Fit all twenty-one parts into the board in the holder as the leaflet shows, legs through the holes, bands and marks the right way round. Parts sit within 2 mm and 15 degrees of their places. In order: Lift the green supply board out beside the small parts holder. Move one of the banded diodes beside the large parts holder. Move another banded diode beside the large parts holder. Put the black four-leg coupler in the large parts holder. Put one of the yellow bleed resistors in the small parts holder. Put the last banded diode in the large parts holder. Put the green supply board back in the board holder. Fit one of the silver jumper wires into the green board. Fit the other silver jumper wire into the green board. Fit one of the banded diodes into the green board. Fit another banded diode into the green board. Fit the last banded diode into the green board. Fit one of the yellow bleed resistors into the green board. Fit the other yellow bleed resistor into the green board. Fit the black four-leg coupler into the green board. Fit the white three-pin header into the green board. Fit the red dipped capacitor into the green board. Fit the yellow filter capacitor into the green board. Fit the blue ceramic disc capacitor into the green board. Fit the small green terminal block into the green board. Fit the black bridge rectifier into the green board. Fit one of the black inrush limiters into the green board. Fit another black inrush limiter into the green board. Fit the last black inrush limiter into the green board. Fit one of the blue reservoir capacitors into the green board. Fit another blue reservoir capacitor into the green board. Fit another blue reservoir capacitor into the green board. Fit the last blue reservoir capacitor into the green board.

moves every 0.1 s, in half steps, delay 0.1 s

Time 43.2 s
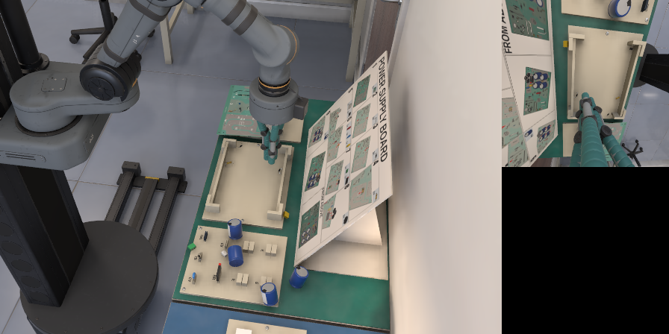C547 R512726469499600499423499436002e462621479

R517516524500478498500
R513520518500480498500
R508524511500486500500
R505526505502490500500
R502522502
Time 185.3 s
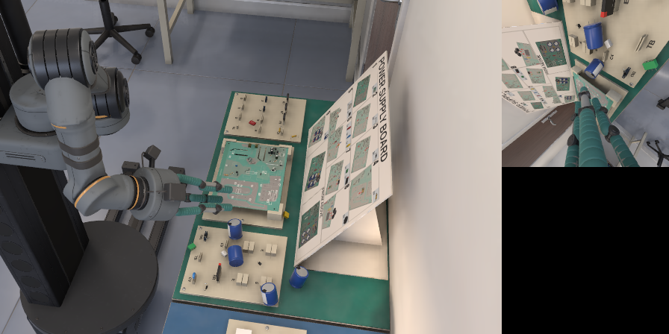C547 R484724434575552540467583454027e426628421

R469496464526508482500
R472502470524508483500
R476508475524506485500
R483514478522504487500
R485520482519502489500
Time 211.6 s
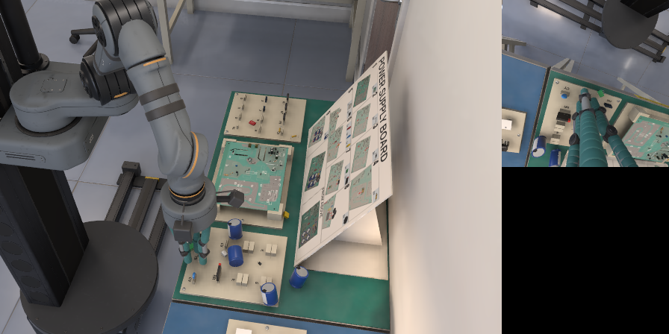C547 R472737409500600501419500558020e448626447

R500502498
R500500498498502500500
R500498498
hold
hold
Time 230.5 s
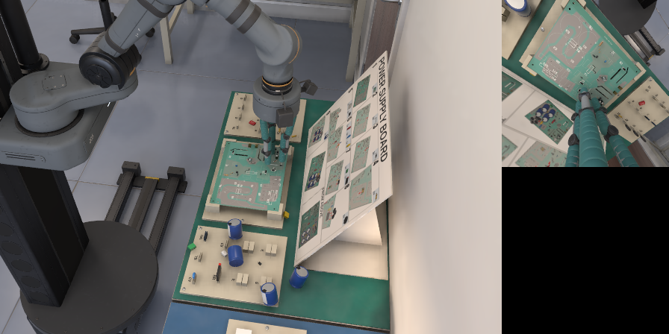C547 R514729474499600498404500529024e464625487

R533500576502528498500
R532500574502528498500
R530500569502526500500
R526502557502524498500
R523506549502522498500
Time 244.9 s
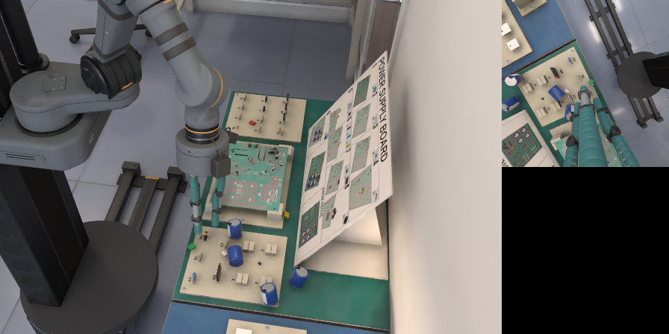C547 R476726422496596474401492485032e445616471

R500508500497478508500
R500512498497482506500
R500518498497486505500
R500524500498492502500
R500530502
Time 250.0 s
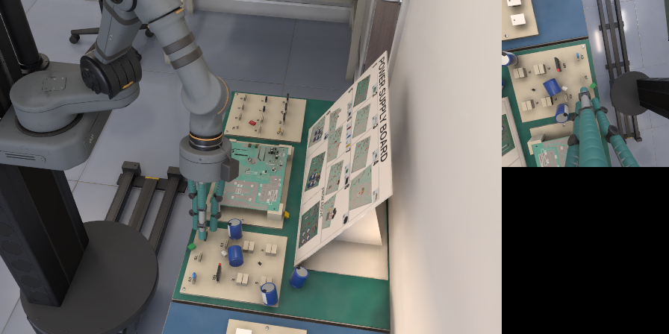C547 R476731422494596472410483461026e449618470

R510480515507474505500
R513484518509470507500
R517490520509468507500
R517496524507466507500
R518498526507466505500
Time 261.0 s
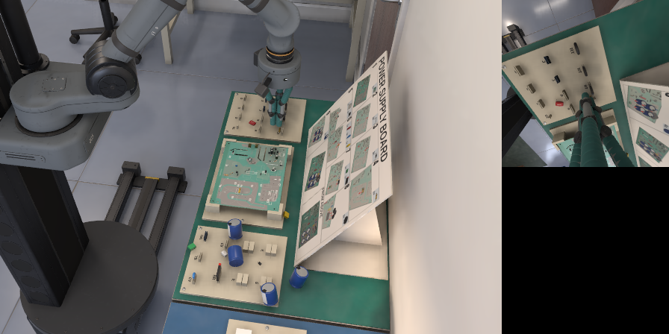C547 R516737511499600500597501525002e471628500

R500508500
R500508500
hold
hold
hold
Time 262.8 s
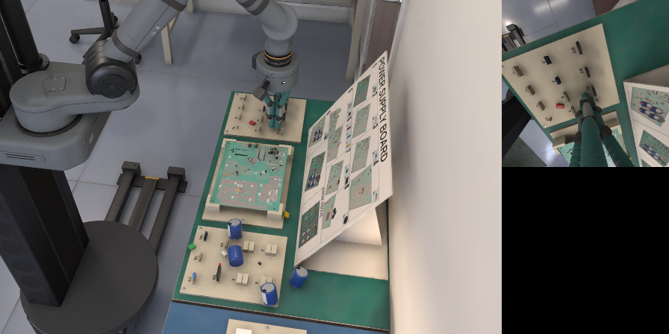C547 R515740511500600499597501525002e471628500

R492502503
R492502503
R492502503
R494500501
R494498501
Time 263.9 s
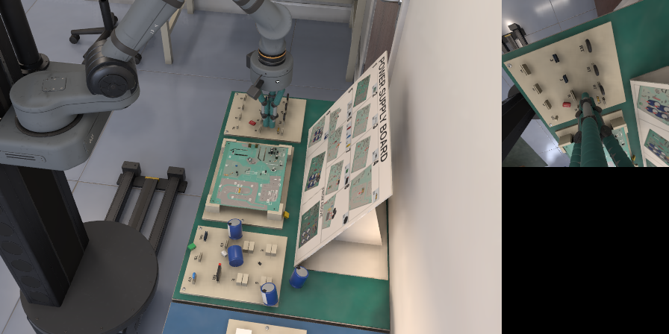C547 R512740512499600500597501525002e469627501

hold
R500498500
R500496500
R500492500
R500490500
R500490500
R500490500
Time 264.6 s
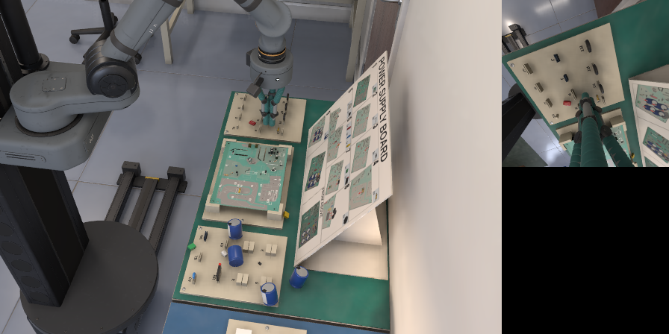C547 R512738512499600500597501525002e468626501

hold
R500498498
hold
hold
hold
R500498500
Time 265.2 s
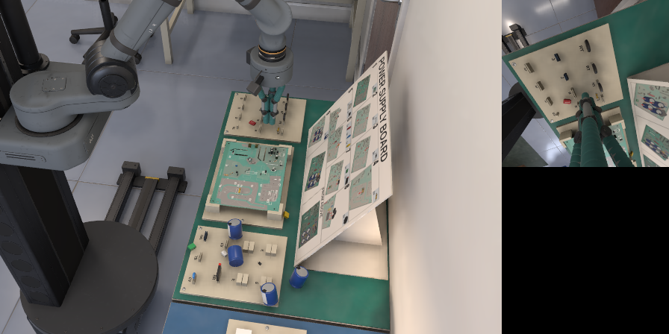C547 R512737512499600500597501525002e468625500

R500494500
R500492500
R500490500
R500484500
R500480500500496500500
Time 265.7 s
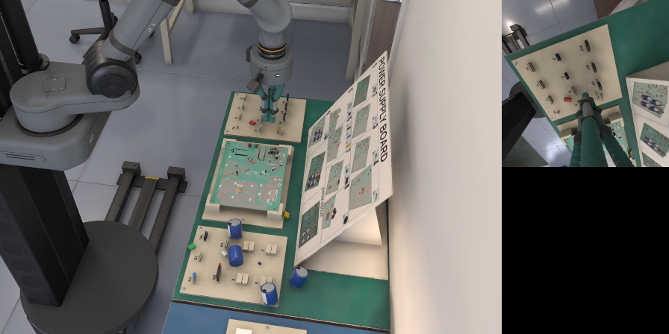C547 R512735512499600500597501525002e467625500

R502480500500490500500
R504482497500484500500
R505486495500478500500
R505490493500474500500
R507496493500470500500
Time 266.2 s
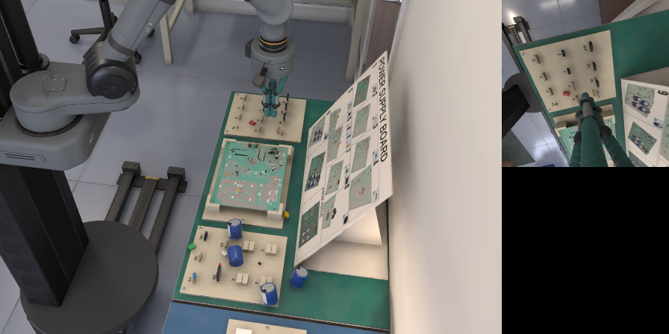C547 R513730511500600500592500538002e465623499

R507500491502468500500
R507502491502470500500
R507502493500474500500
R505504495500476500500
R503508495500478500500
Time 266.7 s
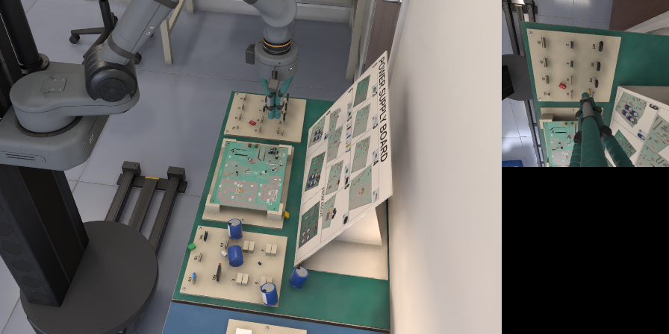C547 R514730509500600500578500562002e466624497

R503512495500482500500
R502516498500486500500
R502522500500492500500
R500526500
R500524500
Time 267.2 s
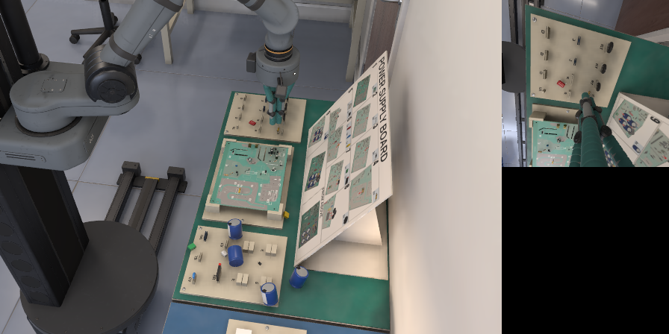C547 R515734508499600500569500572002e468626496

R500516500
hold
hold
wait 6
R502500502
R502502502
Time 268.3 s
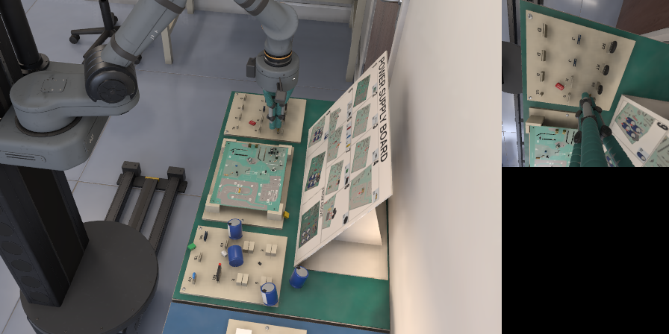C547 R515737508499600500569500572002e470627496

R500506502498500500500
R500508502
R500508500
R500508500
R500506500
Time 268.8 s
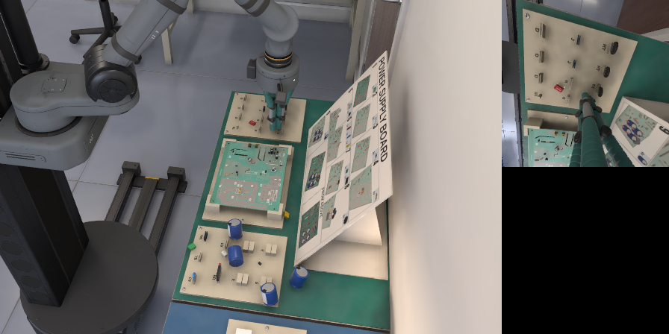C547 R515739509499600499569501572002e471628497

R500504500
hold
hold
hold
hold
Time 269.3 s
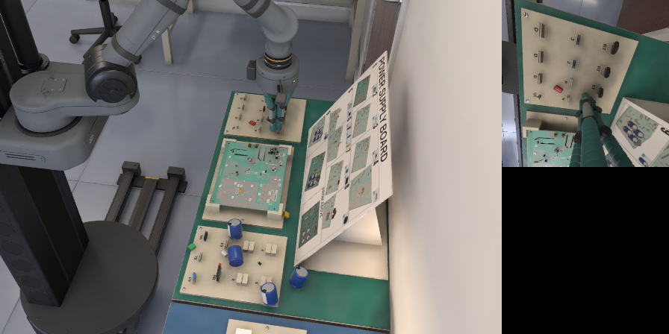C547 R515740509499600499569501572002e471628497

hold
hold
hold
R498502500
R496502501
R494502501
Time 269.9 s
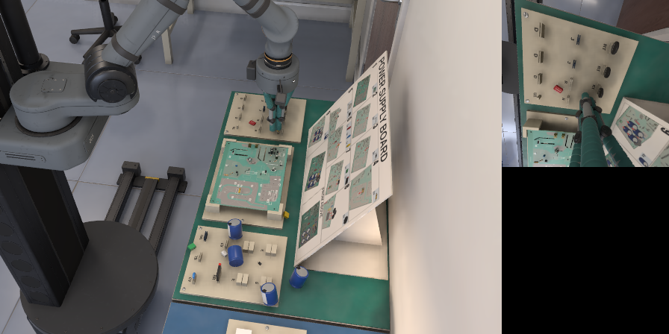C547 R515740509499600499569501572002e471628497

R494502501
R494502501
R494502501502500500500
R494502501
R492502501
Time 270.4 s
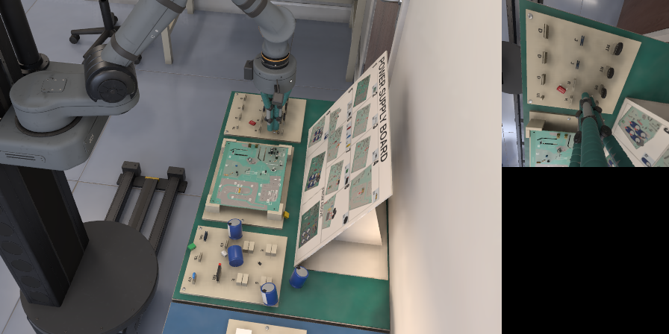C547 R514740509500600500569500572002e470627497

R492502503
R492502503
R492502503
R492502503
R494502503
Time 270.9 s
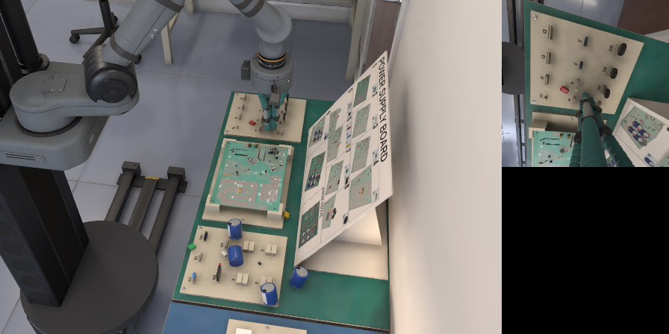C547 R512739509500600500569500572002e469626497

hold
hold
hold
R500500502
R500498502
R500494500
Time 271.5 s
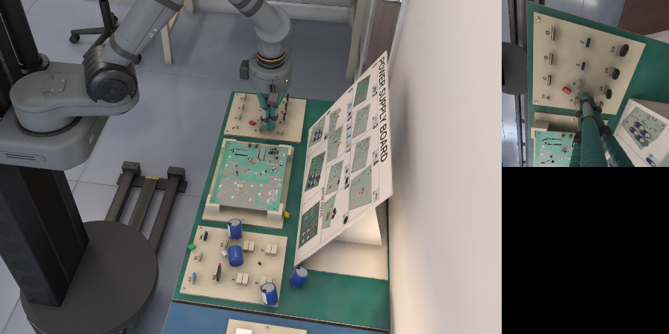C547 R511739510500600500569500572002e469626497

R500490500
R500488500
R500490500
R500494500
hold
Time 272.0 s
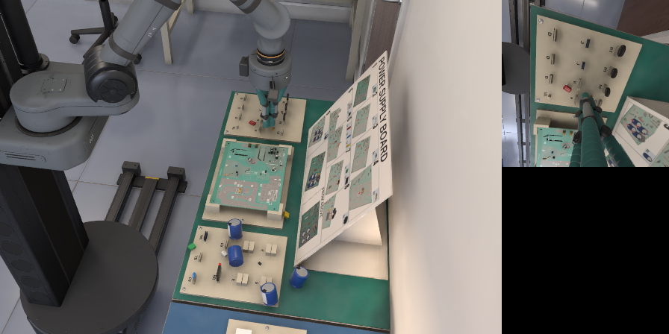C547 R511737509500600500569500572002e467625497

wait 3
R500498500
R500494500
R500492500
R500490500
R500484500
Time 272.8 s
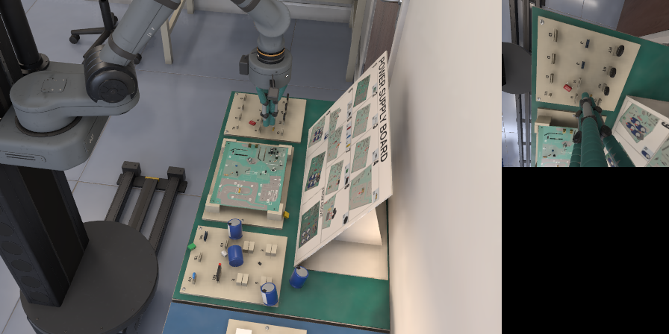C547 R511736509500600500569500572002e467625497

R500478500500504500500
R502478500500510500500
R502480500498516500510
R504484499498520500500
R508488501500524500500
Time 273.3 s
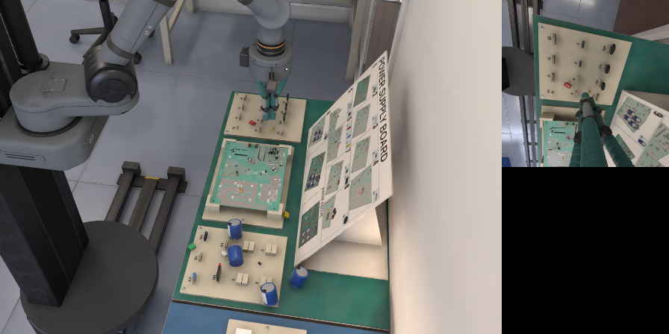C547 R511730509500600500574500567004e464623497

R508496499500528502500
R508500499500530500500
R508502501500528500500
R506502501500526500500
R506506499500524500500
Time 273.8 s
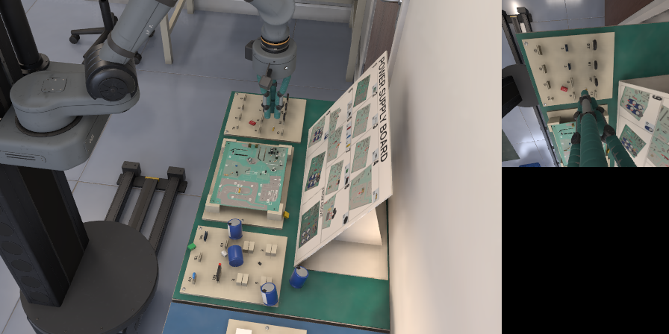C547 R513729510500600500589500546012e465623497

R506510499500520500500
R504514499500516500500
R500520500500512500500
R500526500
R500526500
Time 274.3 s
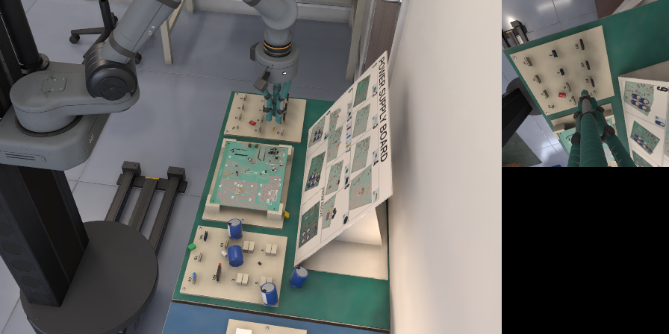C547 R514732509499600500596501529012e467625498

R500522500
R500514500
R500506500
hold
hold
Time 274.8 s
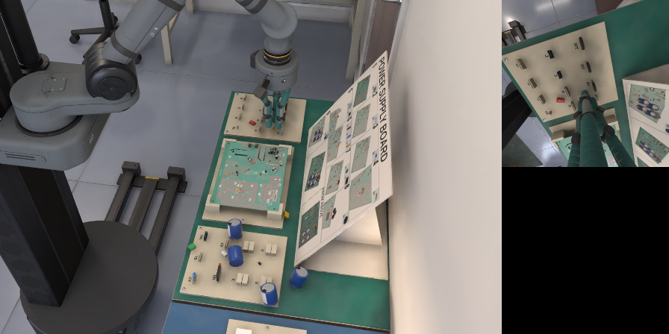C547 R515737509499600500596501529012e470627498

R500500500
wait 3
R500500502500502500500
R502500502500506500500
R502504502
R500508502
R500510502
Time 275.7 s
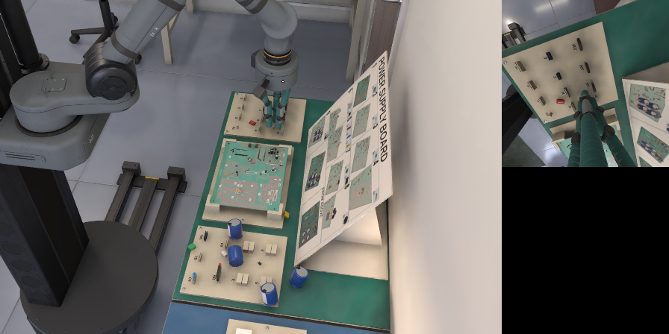C547 R515738510499600500597501526012e470627499

R500510500
R500508500
R500508500
hold
R500502500
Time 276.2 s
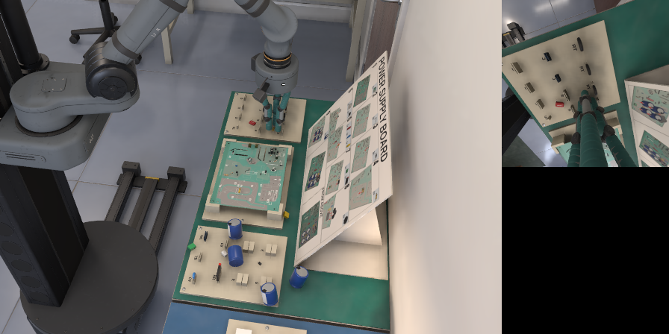C547 R515740510499600500597501526012e471628499

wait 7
R500504500
hold
R500504500500500500494
R500504500500500500494
R500504500500500500494
R500502500500500500492
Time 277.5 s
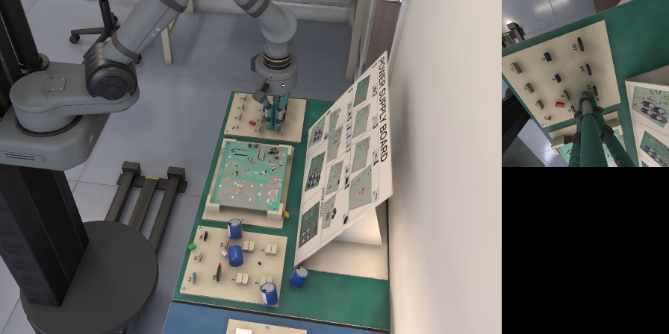C547 R515740510499600500597501526007e471628499

hold
hold
hold
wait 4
R500500500
R500496500
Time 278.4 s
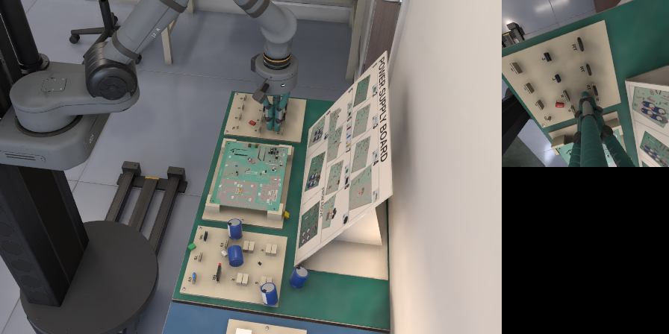C547 R515740510500600500597500526006e471628499

R500494500
R500492500
R502490500
R502482500
R500474500
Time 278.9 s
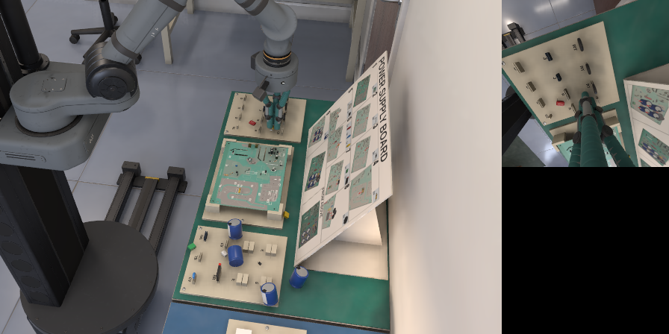C547 R515738510500600500597500526006e470627499

R498462498500504500500
R495454493500510500500
R489458477500520500500
R482470460500528502500
R474484441500532502500
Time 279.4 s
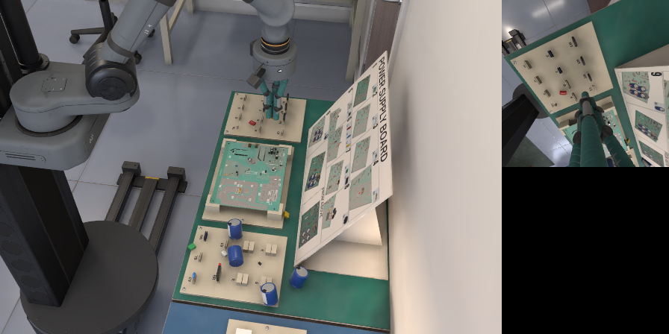C547 R513728507500600500599500515006e465623497

R470496427500536502500
R465500422500536502500
R463500418500536500500
R460500417498536500500e473486465
R460500413498536502500e475488465
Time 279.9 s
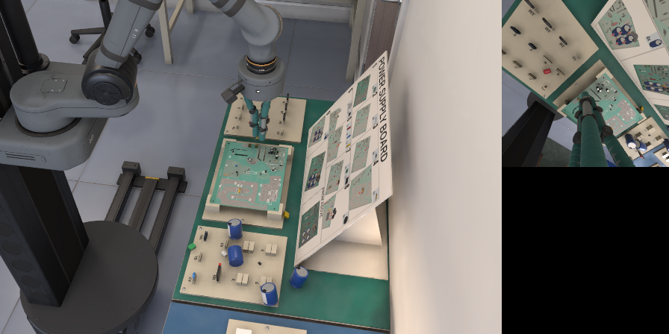C547 R504726486500600501598500481006e457618485

R459500411498536502500e476492461
R459500409498536502500
R459500411500536502500
R459500411500536502500
R459500411498536502500
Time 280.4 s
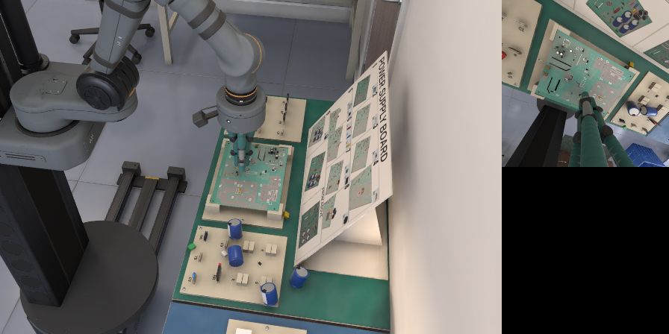C547 R494726461499600501586501448006e450615474

R459500411498536500500
R460500415498536500500
R463500418498536502500
R467500424498534502500
R471500433498530500500
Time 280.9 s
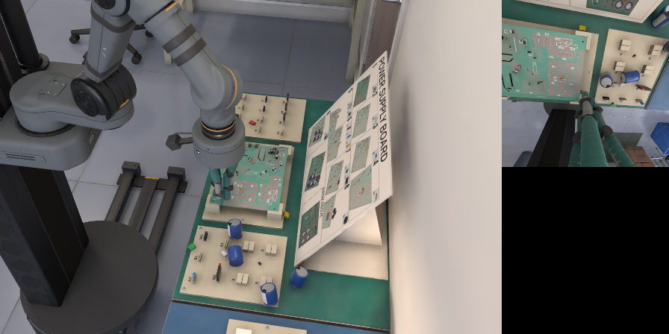C547 R484726437498600501563502422006e446615461

R474506445498526500500
R480512454500524500500
R485520466500522500500
R489528475498518500500
R494532487498514500500
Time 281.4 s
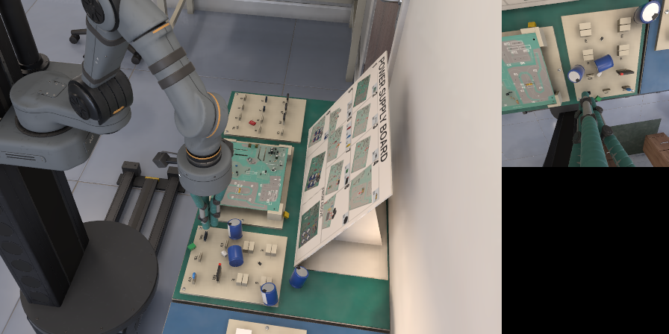C547 R478730423499600501543502410006e444616452

R497530494498510500500
R500526498
R500518500500502500500
R500508502
hold
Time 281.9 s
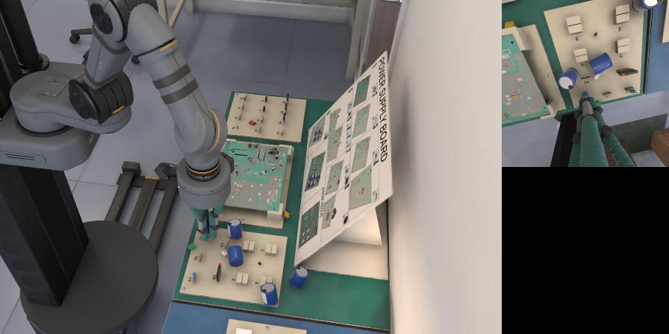C547 R477737422498600501537501407006e448619448

R500500500
hold
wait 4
R502502502498502500500
hold
R500502502
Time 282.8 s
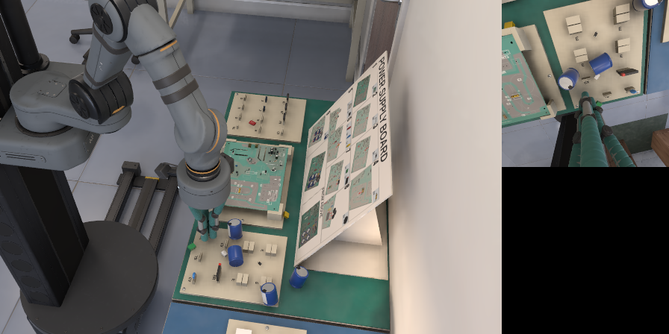C547 R478737422498600500536501407006e448619448

hold
hold
hold
R500500500500500500510
R500500498500500500507
hold
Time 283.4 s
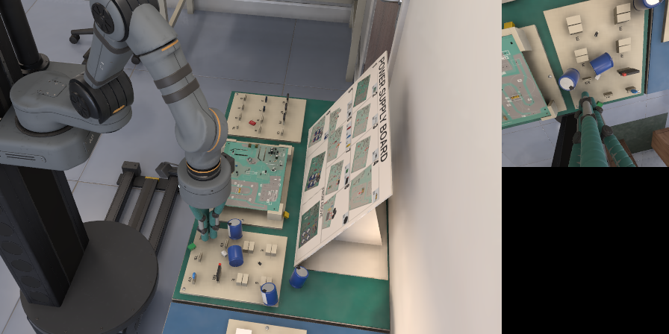C547 R478737423498600500536500407006e449619449

R500500500
hold
hold
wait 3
R500500502
hold
